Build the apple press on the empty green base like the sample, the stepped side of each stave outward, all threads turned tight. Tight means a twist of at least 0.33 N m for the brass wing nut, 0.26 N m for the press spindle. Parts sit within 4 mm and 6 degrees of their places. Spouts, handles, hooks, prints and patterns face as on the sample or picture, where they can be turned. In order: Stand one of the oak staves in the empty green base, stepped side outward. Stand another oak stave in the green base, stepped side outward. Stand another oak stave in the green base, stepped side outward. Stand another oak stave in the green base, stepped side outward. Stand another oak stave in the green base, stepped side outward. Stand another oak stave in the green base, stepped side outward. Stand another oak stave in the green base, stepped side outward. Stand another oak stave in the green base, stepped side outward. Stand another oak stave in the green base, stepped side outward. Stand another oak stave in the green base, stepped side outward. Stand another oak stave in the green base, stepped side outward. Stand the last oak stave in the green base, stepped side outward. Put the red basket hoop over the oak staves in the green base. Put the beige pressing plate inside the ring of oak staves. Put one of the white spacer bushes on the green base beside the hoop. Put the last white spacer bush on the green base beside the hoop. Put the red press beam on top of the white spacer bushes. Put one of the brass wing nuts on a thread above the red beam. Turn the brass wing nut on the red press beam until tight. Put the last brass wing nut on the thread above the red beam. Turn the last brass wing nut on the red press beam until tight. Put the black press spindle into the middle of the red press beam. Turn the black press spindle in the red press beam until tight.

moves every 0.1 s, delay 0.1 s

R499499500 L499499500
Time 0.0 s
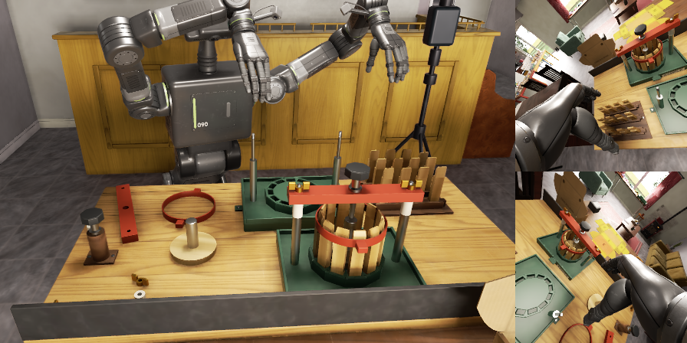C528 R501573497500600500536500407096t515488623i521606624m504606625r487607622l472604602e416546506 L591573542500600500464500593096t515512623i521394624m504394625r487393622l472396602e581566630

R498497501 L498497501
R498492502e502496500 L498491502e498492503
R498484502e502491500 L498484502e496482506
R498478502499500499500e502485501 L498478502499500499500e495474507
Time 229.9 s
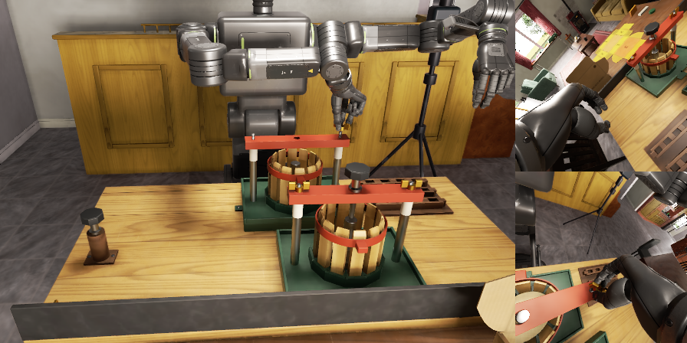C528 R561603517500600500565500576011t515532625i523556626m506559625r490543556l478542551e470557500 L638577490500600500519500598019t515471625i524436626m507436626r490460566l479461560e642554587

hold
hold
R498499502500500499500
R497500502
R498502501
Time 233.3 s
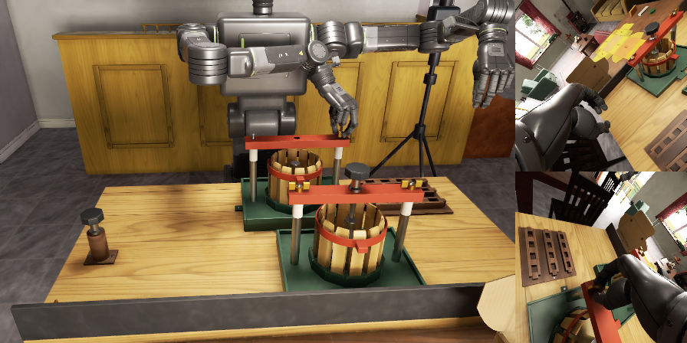C528 R561608517500600499576499435015t512530625i523558625m507562626r490543556l478542551e470557499 L638577490500600500519500598019t515471625i524436626m507436626r490460566l479461560e642554587

Rt502488500i500516500m500513500r500498506l500499503
Rt502492500r500499504l501498506
Rr500497504
Rr500498504l500500503
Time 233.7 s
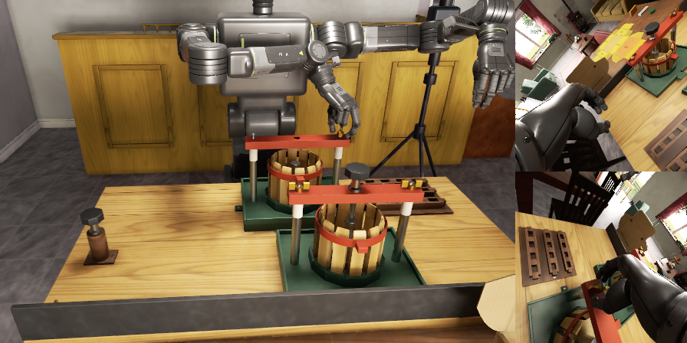C528 R561608517500600499576499435040t514519625i523574625m507574626r490541561l478540555e470557499 L638577491500600500519500598019t515471625i524436626m507436626r490460566l479461560e642554587

Rl500500502
hold
Rr500501501
R498499500r500501501
R498498500r500501501l500500501
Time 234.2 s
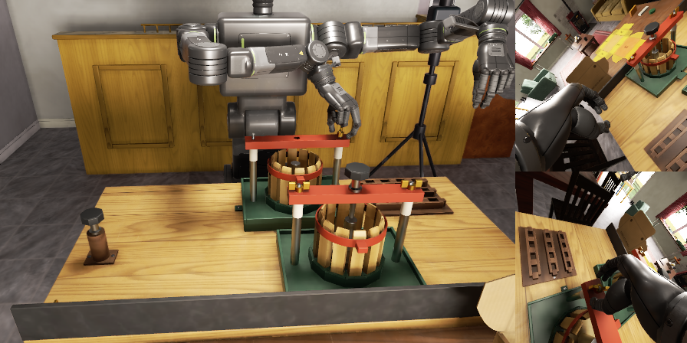C528 R561608517500600499576499435042t515518625i524575625m507576626r490540565l478539559e470557499 L638577491500600500519500598019t515471625i524436626m507436626r490460566l479461560e642554587

R498496500501500500500
R498495499r500500501
R502497500
R506498501
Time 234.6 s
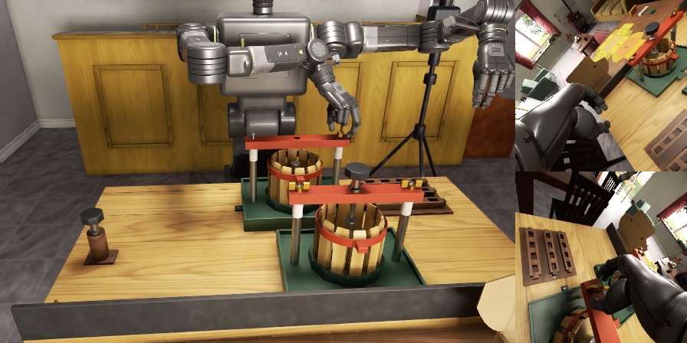C528 R561607517500600500576500434042t515518625i524575625m507576626r490540566l478539560e469557499 L638577491500600500519500598019t515471625i524436626m507436626r490460566l479461560e642554587

R509499502
R511499502
R513499500
R514499498
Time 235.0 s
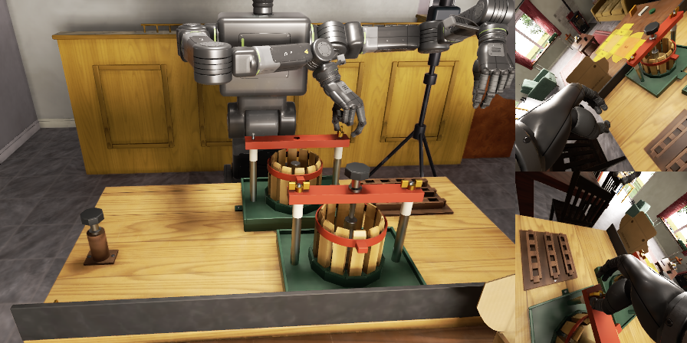C528 R566607517500600500576500435043t515518625i524575625m507576626r490540566l478539560e473557500 L638577491500600500519500598019t515471625i524436626m507436626r490460566l479461560e642554587

R512499495
R511499492t502503499
R508499488t502504499
R504500486
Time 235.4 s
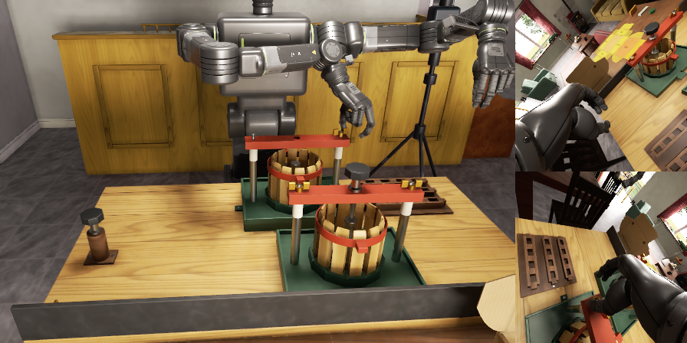C528 R571607515500600500576500435045t515515625i524575625m507576626r490540566l478539560e477557502 L638577491500600500519500598019t515471625i524436626m507436626r490460566l479461560e642554587

R498500485t500505499
R493499485t499505499
R489499487
R486499490
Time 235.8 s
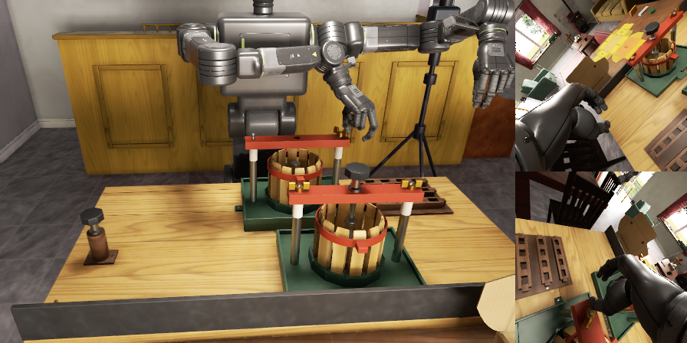C528 R570607509500600500576500434041t518519624i524575625m507576626r490540566l478539560e475558501 L638577491500600500519500598019t515471625i524436626m507436626r490460566l479461560e642554587

R483500495t497501500e486497496
R482500500t496499501
R484500506t495498501
R486500510t496496501
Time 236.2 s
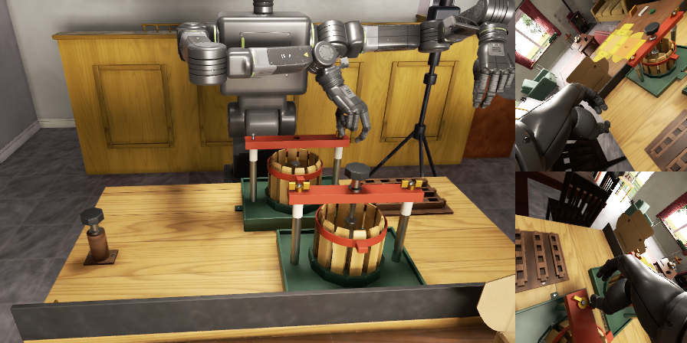C528 R565607507500600500575500434037t516523624i524575625m507576626r490540566l478539560e469557499 L638577490500600500519500598019t515471625i524436626m507436626r490460566l479461560e642554587

R490500514t497495501
R494499516t499494501
R500499517t500494500
R504499516t502494500
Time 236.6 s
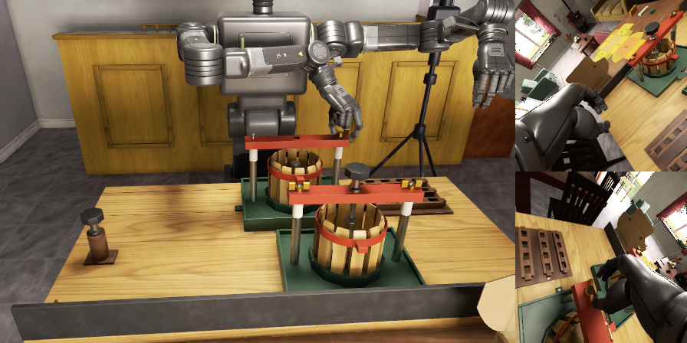C528 R561607512500600500576500434040t512520625i524575625m507576626r490540566l478539560e467557499 L638577490500600500519500598019t515471625i524436626m507436626r490460566l479461560e642554587

R508499514
R511499510t504497500
R513499505
R514499501t505500500
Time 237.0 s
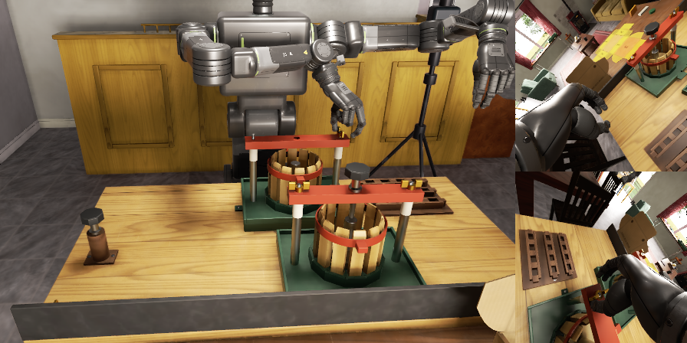C528 R565607517500600500576500435046t512515624i524575625m507576626r490540566l478539560e472557500 L638577490500600500519500598019t515471625i524436626m507436626r490460566l479461560e642554587

R514499496t504502500
R512499492t504504500
R508499488t503505500
R504499486t502506500
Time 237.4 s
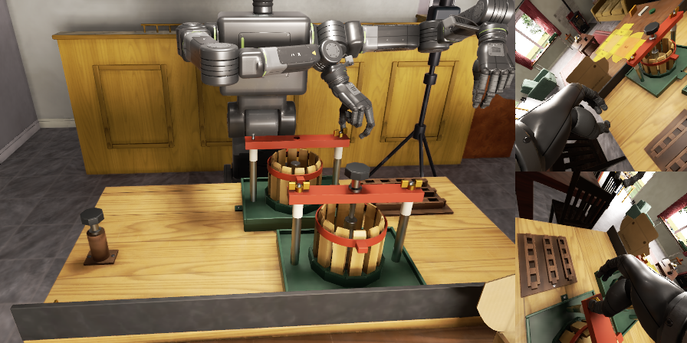C528 R571607515500600500576500435047t516513624i524575625m507576626r490540566l478539560e477558502 L638577491500600500519500598019t515471625i524436626m507436626r490460566l479461560e642554587

R498499485t501507500e497497499
R494499485t499507500
R490499486
R486500490t497505499
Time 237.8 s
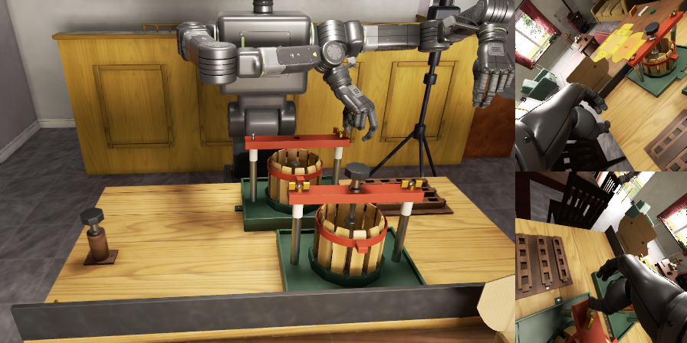C528 R571607509500600500576500435042t519518625i524575625m507576626r490540566l478539560e475557501 L638577491500600500519500598019t515471625i524436626m507436626r490460566l479461560e642553587

R484499495t496503499
R483499499t495500500
R483500505t495497500
R485500510t495495500
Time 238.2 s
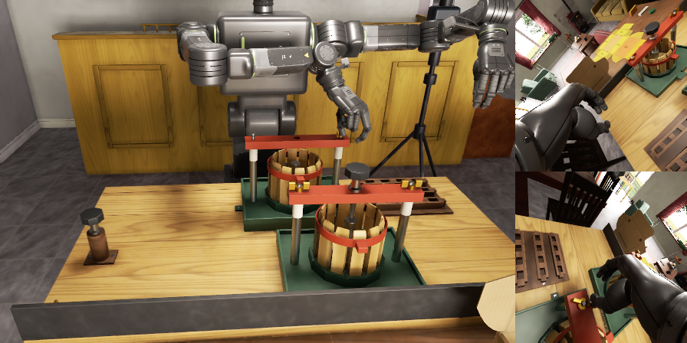C528 R565607507500600500575500434036t517524624i524575625m507576626r490540566l478539560e470557499 L638577491500600500519500598019t515471625i524436626m507436626r490460566l479461560e642553587

R489500513t496494500
R494499516t498493501
R499499517t500494501
R503499517t501494501
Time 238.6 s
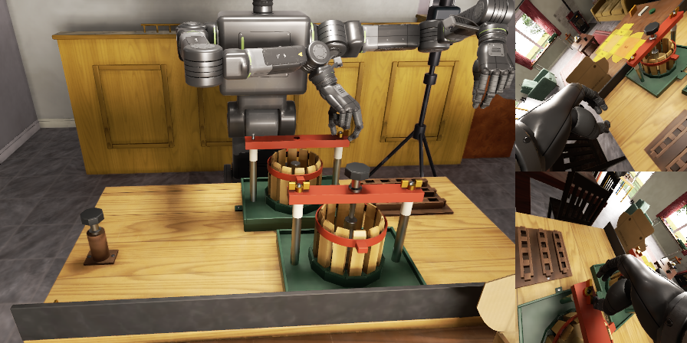C528 R561607512500600500575500434040t512520624i524575625m507576626r490540566l478539560e467558499 L638577490500600500519500598019t515471625i524436626m507436626r490460566l479461560e642553587

R508499514t502496500
R511499510t503497500
R513499506t504498500e517497505
R514499502t505500500e516497505
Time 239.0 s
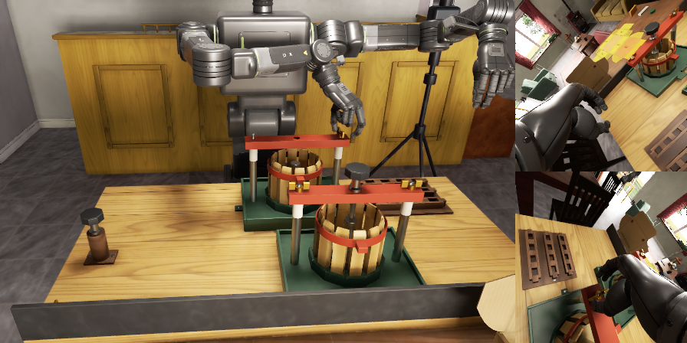C528 R565607517500600500576500435045t511515624i524575625m507576626r490540566l478539560e472558500 L638577490500600500519500598019t515471625i524436626m507436626r490460566l479461560e642553587

R513499497t505502500e512499504
R512499492t505504500e509500503
R508499488t504505500
R504499486t503506500
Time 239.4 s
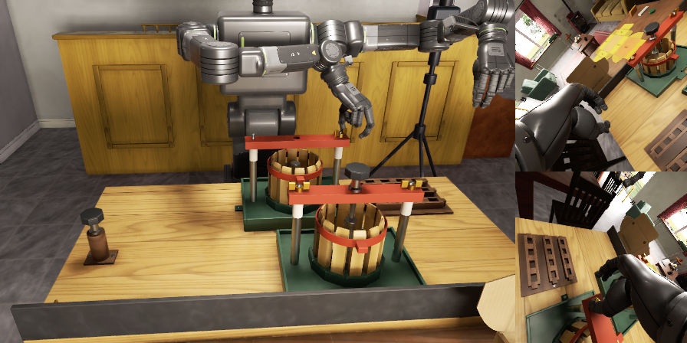C528 R571607515500600500576500435047t516513624i524575625m507576626r490540566l478539560e477557502 L638577491500600500519500598019t515471625i524436626m507436626r490460566l479461560e642553587

R500498485t501506500
R495499485t499507500
R490500487t498506500
R486500489t497505500
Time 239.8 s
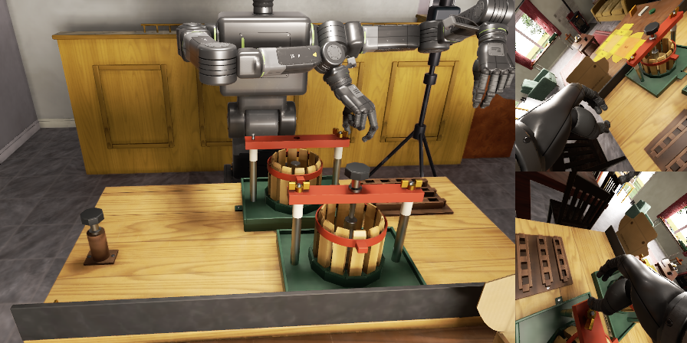C528 R571607509500600500576500435043t519518625i524575625m507576626r490540566l478539560e476557501 L638577491500600500519500598019t515471625i524436626m507436626r490460566l479461560e642554587

R484500494t495503500
R483500498
R484500504t494498500
R485500509t495496500
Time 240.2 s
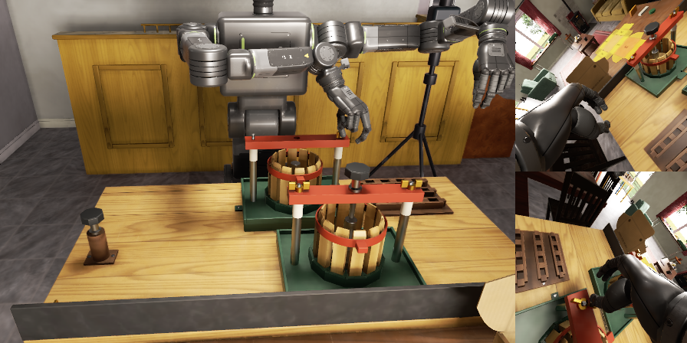C528 R565607507500600500575500434036t517524624i524575625m507576626r490540566l478539560e470558499 L638577491500600500519500598019t515471625i524436626m507436626r490460566l479461560e642554587

R489499513t496494500
R493499515t498493500
R498499516t500493500
R502499517t502494500
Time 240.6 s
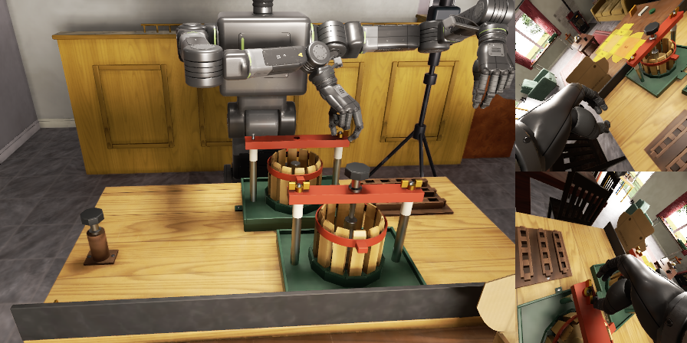C528 R561607512500600500575500434040t511521624i524575625m507576626r490540566l478539560e467558499 L638577490500600500519500598019t515471625i524436626m507436626r490460566l479461560e642554587

R505499514
R506499510t504497500e511497503
R504499505e508496502
Rt505500500
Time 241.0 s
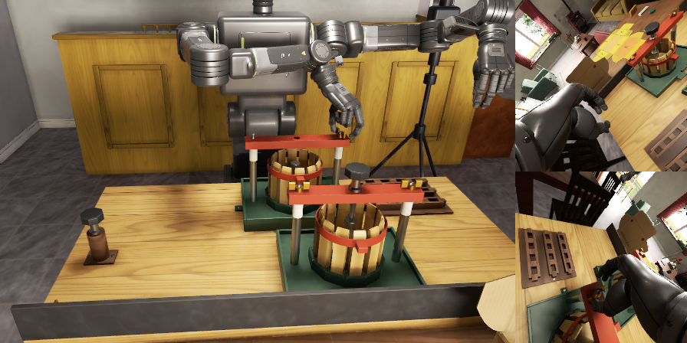C528 R564607516500600500576500435045t512516624i524575625m507576626r490540566l478539560e471558500 L638577490500600500519500598019t515471625i524436626m507436626r490460566l479461560e642554587

hold
Rt504502500
hold
R500499501t503503500
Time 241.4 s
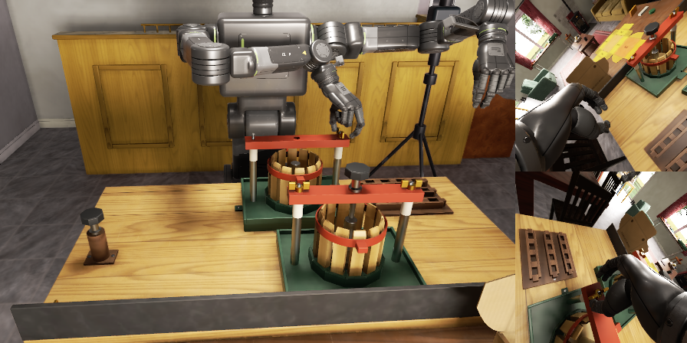C528 R564607517500600500576500435046t515515624i524575625m507576626r490540566l478539560e472557500 L638577491500600500519500598019t515471625i524436626m507436626r490460566l479461560e642554587

R503499502t502504500
R508498503
R512498501t502504500
R513499498
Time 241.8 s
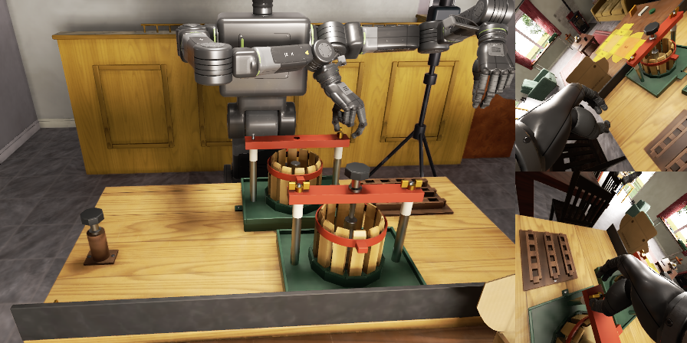C528 R566607517500600500576500435044t516517624i524575625m507576626r490540566l478539560e473557500 L638577491500600500519500598019t515471625i524436626m507436626r490460566l479461560e642554587

R512499494t502504500
R510499490t501504500
R506499487
R501500485t500505500
